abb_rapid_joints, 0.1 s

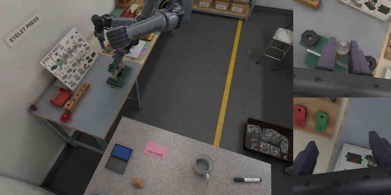R joints 18 -7 -7 91 -13 -111 21, 516 -138 934, 0 0 -100, 0 100 0, 94. L joints 98 33 -126 138 -57 -63 -8, 409 126 1028, 70 -15 -70, -22 -98 0, 26. Torso joints 515. Base. Camera 276 1129 1919, -4 -56 -83, -99 13 -4
T_ROB_R: MoveAbsJ [18.1,-7.1,-6.8,91.2,-13.2,-110.6,21.1], vmax, fine, tool0;
T_ROB_R: g_MoveTo 94.0;
T_ROB_L: MoveAbsJ [98.3,32.9,-126.3,138.3,-56.6,-63.3,-8.1], vmax, fine, tool0;
T_ROB_L: g_MoveTo 26.1;
Set_torso [514.6];
Set_base [0.0,0.0,0.0];

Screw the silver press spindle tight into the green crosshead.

T_ROB_R: MoveAbsJ [18.2,-7.2,-6.7,91.3,-13.2,-110.7,21.1], vmax, fine, tool0;
T_ROB_L: MoveAbsJ [97.9,33.1,-127.2,137.8,-53.9,-64.0,-10.6], vmax, fine, tool0;
T_ROB_L: g_MoveTo 16.2;
Set_base [0.1,-0.2,0.0];
